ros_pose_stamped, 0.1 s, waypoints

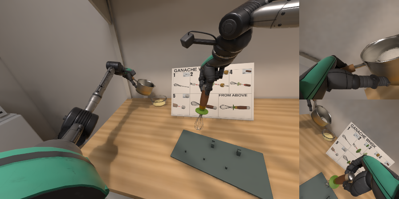R 562 175 251, -4 2 -100, 84 54 -2, 17, tips 15 29 124, 23 61 125, 6 62 125, -10 43 56, -22 42 51. L 614 708 204, 21 40 -89, -90 -28 -34, 22, tips 92 5 97, 19 -32 83, 6 -33 70, -9 -34 62, -17 -29 66. Base. Head 42 19. Camera 163 64 434, 62 64 -46, 66 -74 -14
right_pose: {position: {x: 0.5623, y: 0.1753, z: 0.2515}, orientation: {x: -0.478, y: -0.878, z: 0.001, w: 0.019}}
right_gripper: {position: 0.0171}
right_thumb: {thumb_x: 0.0149, thumb_y: 0.0294, thumb_z: 0.1241}
right_index: {index_x: 0.0231, index_y: 0.0612, index_z: 0.1248}
right_middle: {middle_x: 0.0057, middle_y: 0.0618, middle_z: 0.1246}
right_ring: {ring_x: -0.0100, ring_y: 0.0428, ring_z: 0.0556}
right_little: {little_x: -0.0220, little_y: 0.0421, little_z: 0.0505}
left_pose: {position: {x: 0.6139, y: 0.7085, z: 0.2036}, orientation: {x: -0.798, y: 0.555, z: 0.030, w: 0.233}}
left_gripper: {position: 0.0218}
left_thumb: {thumb_x: 0.0918, thumb_y: 0.0045, thumb_z: 0.0968}
left_index: {index_x: 0.0189, index_y: -0.0315, index_z: 0.0826}
left_middle: {middle_x: 0.0056, middle_y: -0.0330, middle_z: 0.0695}
left_ring: {ring_x: -0.0086, ring_y: -0.0335, ring_z: 0.0623}
left_little: {little_x: -0.0175, little_y: -0.0286, little_z: 0.0658}
base: {forward: 0.0000, left: 0.0000, turn_left: 0.000}
head: {pan: 0.741, tilt: 0.331}

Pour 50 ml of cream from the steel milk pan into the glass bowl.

right_pose: {position: {x: 0.5615, y: 0.1748, z: 0.2525}, orientation: {x: -0.475, y: -0.880, z: 0.004, w: 0.020}}
right_gripper: {position: 0.0033}
right_thumb: {thumb_x: 0.0172, thumb_y: 0.0498, thumb_z: 0.1168}
right_index: {index_x: 0.0213, index_y: 0.0490, index_z: 0.1208}
right_middle: {middle_x: 0.0055, middle_y: 0.0523, middle_z: 0.1201}
right_ring: {ring_x: -0.0106, ring_y: 0.0420, ring_z: 0.0563}
right_little: {little_x: -0.0215, little_y: 0.0417, little_z: 0.0508}
left_pose: {position: {x: 0.6122, y: 0.7072, z: 0.2054}, orientation: {x: -0.799, y: 0.556, z: 0.024, w: 0.229}}
left_gripper: {position: 0.0204}
left_thumb: {thumb_x: 0.0924, thumb_y: 0.0047, thumb_z: 0.0973}
left_index: {index_x: 0.0187, index_y: -0.0306, index_z: 0.0814}
left_middle: {middle_x: 0.0056, middle_y: -0.0336, middle_z: 0.0689}
left_ring: {ring_x: -0.0094, ring_y: -0.0346, ring_z: 0.0616}
left_little: {little_x: -0.0155, little_y: -0.0289, little_z: 0.0656}
head: {pan: 0.739, tilt: 0.332}
